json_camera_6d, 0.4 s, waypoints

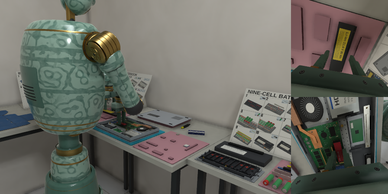R -141 146 1446, -1 98 21, -71 14 -68, 21. L -250 71 1713, -1 97 22, 70 -16 70, 63. Base. Camera 506, 1 -97 -22
{"right": {"position": [-0.141, 0.146, 1.446], "rotation": [0.699, 0.157, -0.697, -0.715, 0.144, -0.684], "gripper": 0.021}, "left": {"position": [-0.250, 0.071, 1.713], "rotation": [-0.715, -0.160, 0.681, 0.699, -0.155, 0.698], "gripper": 0.063}, "base": [0.000, 0.000, 0.000]}

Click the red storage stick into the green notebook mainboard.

{"right": {"position": [-0.142, 0.156, 1.448], "rotation": [0.700, 0.162, -0.696, -0.715, 0.147, -0.684], "gripper": 0.000}, "left": {"position": [-0.250, 0.071, 1.712], "rotation": [-0.706, -0.160, 0.690, 0.708, -0.163, 0.687], "gripper": 0.063}, "base": [0.000, 0.000, 0.000]}
